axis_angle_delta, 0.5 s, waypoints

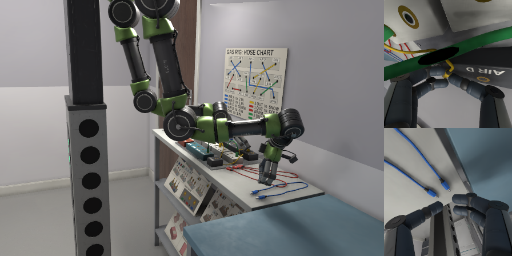R 414 -361 909, -30 1 -95, -44 -89 12, 16, tips 0 -17 129, 12 15 130, -12 16 131. L 614 2 893, 45 -52 -72, 48 82 -30, 1, tips 0 9 128, 12 -13 131, -12 -6 129. Base. Camera -215 -1118 1334, 41 88 -24, 91 -42 3

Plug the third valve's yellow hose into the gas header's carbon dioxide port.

right position: 0.0 0.0 0.0; thumb: 0.0 0.1 0.0; index: 0.0 -0.1 0.0; middle: 0.0 -0.1 0.0
left position: 0.0 0.0 -0.3; rotation: 1.00 0.05 0.03 0.1; gripper: 0.0; thumb: 0.0 -0.3 -0.2; index: 0.0 0.6 -0.2; middle: 0.0 0.0 0.0
base: 0.0 0.0 0.0
